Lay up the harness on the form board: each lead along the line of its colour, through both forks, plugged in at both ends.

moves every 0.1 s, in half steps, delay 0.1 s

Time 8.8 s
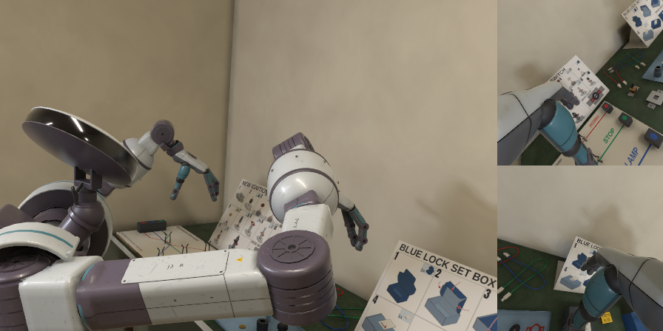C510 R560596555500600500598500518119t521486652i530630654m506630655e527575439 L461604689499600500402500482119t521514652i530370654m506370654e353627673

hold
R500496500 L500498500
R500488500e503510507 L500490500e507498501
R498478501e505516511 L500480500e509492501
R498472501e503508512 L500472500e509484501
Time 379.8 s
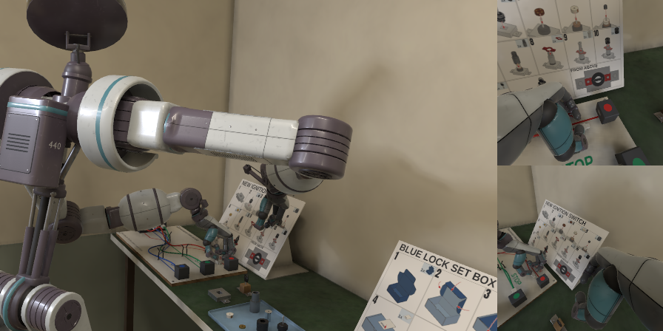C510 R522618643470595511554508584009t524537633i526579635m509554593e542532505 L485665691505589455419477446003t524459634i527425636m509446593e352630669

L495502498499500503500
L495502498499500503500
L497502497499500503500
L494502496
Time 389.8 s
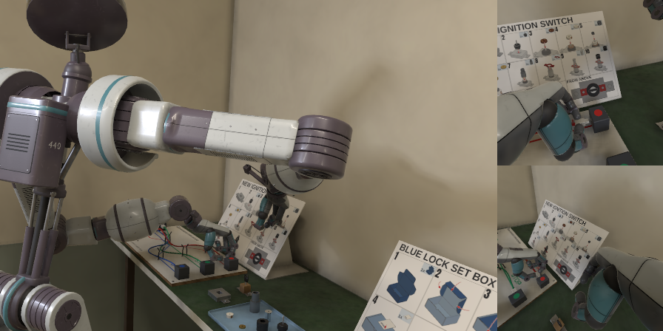C510 R522618643470595511554508584009t524537633i526579635m509554593e542532505 L490663687529592474420509441001t524457633i527427635m509444579e343638658

L501502497
L503502497503500497500
L503500497
hold
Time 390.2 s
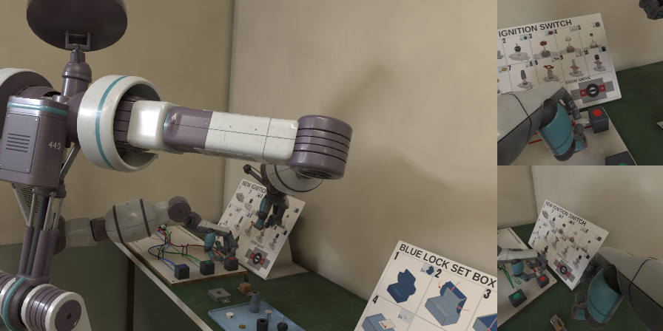C510 R522618643470595511554508584009t524537633i526579635m509554593e542532505 L490664686531592476420512441001t524457633i527427635m509444579e343638657

hold
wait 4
L500498500501500497500
hold
L500500500501500497500
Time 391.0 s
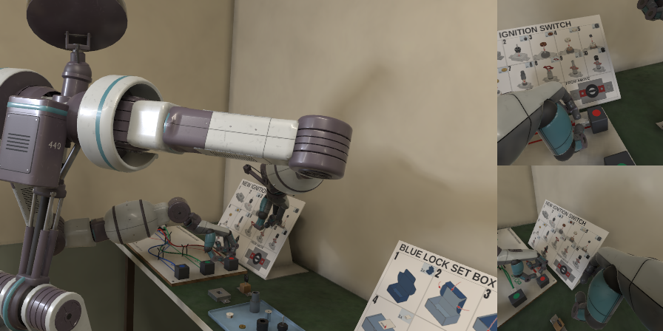C510 R522618643470595511554508584009t524537633i526579635m509554593e542532505 L490664686532592477420513441001t524457633i527427635m509444579e342638657

L500500500501502497500
L500500500501502497500
L500498500501500497500
L500498500500500496500
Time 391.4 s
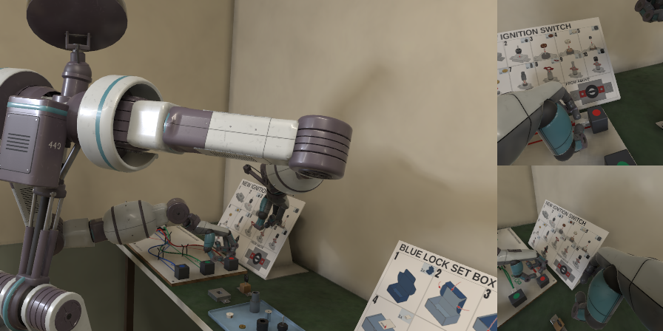C510 R522618643470595511554508584009t524537633i526579635m509554593e542532505 L491663686534591477420515442001t524457633i527427635m509444579e341639656

hold
hold
hold
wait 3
L501500497502502499500
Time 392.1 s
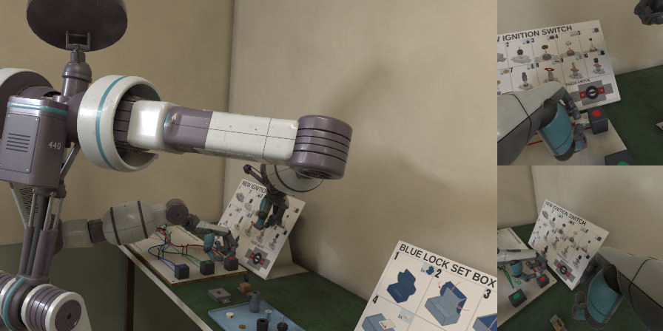C510 R522618643470595511554508584009t524537633i526579635m509554593e542532505 L491663686535591477420517442001t524457633i527427635m509444579e341639656

L503500497501502497500
hold
L501502497
L501500497
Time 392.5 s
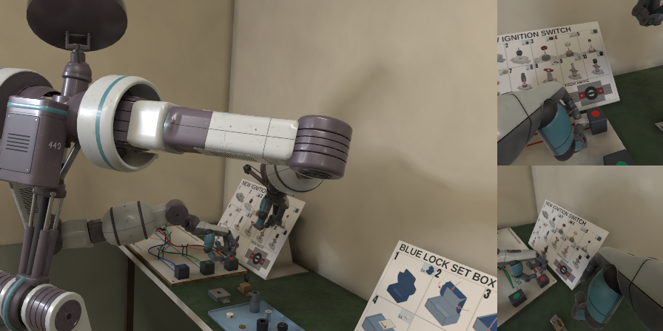C510 R522618643470595511554508584009t524537633i526579635m509554593e542532505 L491663686536590477420518443001t524457633i527427635m509444579e341639656

L503500497
L503500497502500499500
L502500495503500497500
L502500495503500497500t502489494i501507497
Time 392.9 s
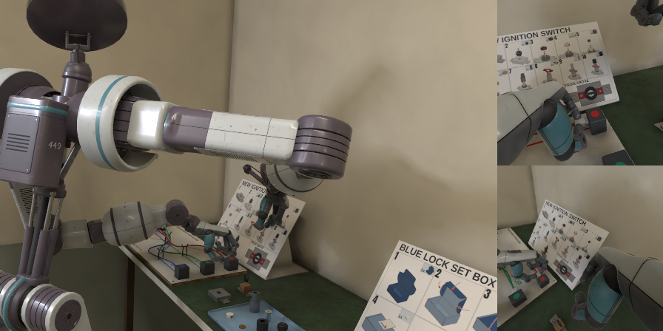C510 R522618643470595511554508584009t524537633i526579635m509554593e542532505 L491663685537590478420519443001t523457633i527427635m509444579e340639655

L502502495t503487493i502509496
L504502494499500503500t503486492i502510495
L504500494496500506500t503484491i502512495
L503500497t503482490i502513494
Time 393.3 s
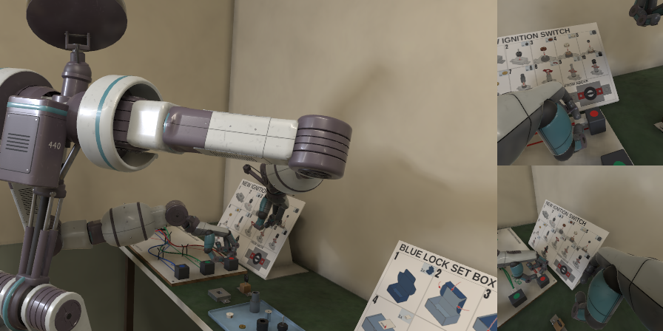C510 R522618643470595511554508584009t524537633i526579635m509554593e542532505 L491663685536591478420518443001t523457633i527428634m509444579e341639655

L503500497500500500500i503514494
hold
hold
hold
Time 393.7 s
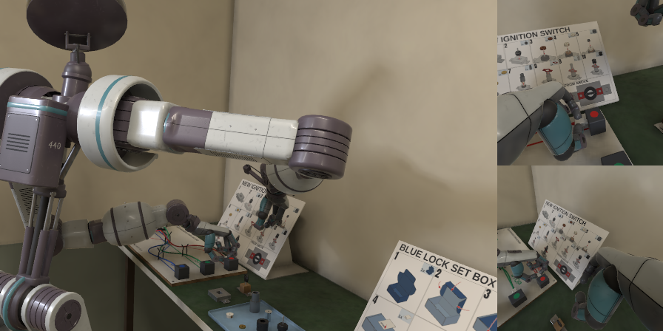C510 R522618643470595511554508584009t524537633i526579635m509554593e542532505 L492663685536591477420517443000t523456633i529428634m509444579e341639656

L502502490500498500500
L505500487502496499500
L507500486502496499500t505482489
L506502484
